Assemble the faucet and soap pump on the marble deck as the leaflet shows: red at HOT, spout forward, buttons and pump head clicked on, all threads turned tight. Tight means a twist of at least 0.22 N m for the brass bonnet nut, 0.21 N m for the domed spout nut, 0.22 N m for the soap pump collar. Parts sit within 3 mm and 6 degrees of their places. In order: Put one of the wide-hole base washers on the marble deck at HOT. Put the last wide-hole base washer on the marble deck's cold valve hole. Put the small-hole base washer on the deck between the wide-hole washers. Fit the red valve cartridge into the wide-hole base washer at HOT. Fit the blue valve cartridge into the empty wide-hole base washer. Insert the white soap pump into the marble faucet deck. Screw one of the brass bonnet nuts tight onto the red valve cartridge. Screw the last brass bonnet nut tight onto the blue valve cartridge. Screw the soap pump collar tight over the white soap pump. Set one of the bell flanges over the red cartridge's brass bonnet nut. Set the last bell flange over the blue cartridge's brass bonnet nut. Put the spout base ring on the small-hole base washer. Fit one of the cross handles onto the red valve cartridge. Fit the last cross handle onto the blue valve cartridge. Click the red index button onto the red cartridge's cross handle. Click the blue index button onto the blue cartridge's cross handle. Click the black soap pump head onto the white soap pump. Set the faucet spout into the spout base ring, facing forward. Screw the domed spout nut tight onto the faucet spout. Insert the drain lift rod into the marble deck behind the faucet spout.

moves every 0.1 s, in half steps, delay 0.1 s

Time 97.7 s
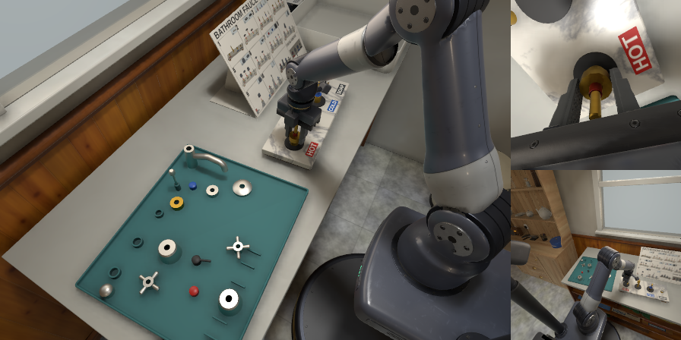C554 R525674404500600500572500430035e560553357

R503498501498616501500
R503498501500618500500
R503498501500616500500
R502498499498616501500
R502498499498610501510
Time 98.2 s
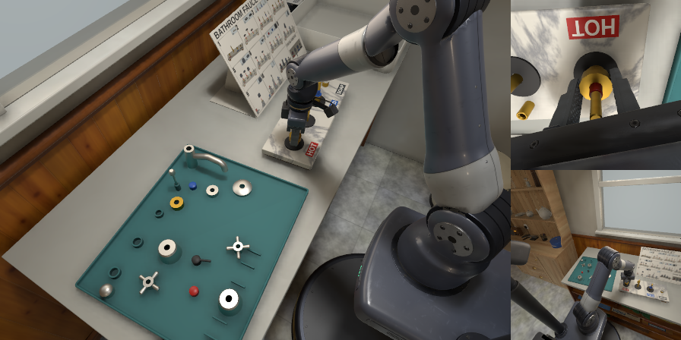C554 R525674404499600501470501405035e560552357

R502498499498570501509
hold
R502500499
R502500499500492500500
R502500499500450500500
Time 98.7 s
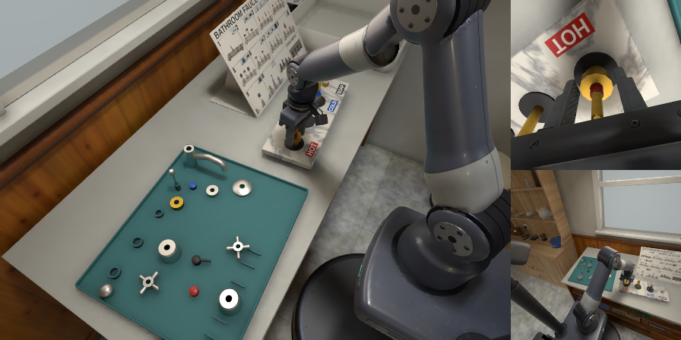C554 R526674404499600501434500425044e560552357

R500498500502406499500
R500498500502386499500
R502498499502384499500
R502500499500384500500
R502500499500384500500
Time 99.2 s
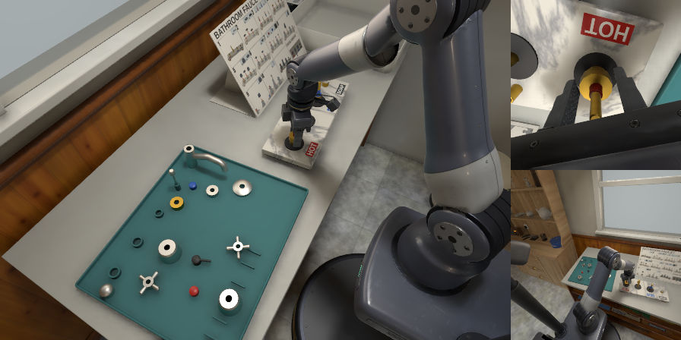C554 R526674404500600501519501402044e560552357

R500500500502382499500
R502498499503382501500
R502498499502382499500
R502498499502382499500
R500500500500384500500
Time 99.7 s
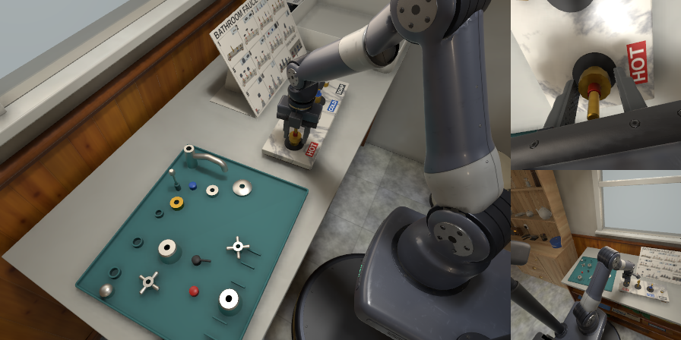C554 R526674404500600501597501474044e560552357

R500500500500386500500
R502500499502384499500
R502498499502382499500
R502498499502382499500
R500500500502384499500
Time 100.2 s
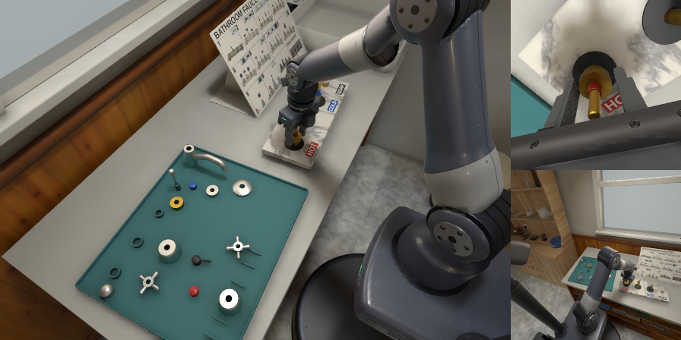C554 R525674404500600500567500575044e560552357

R500500500502384499500
R502498499500384500500
R502498499500384500500
R502498499503382501500
R502500499503382501500
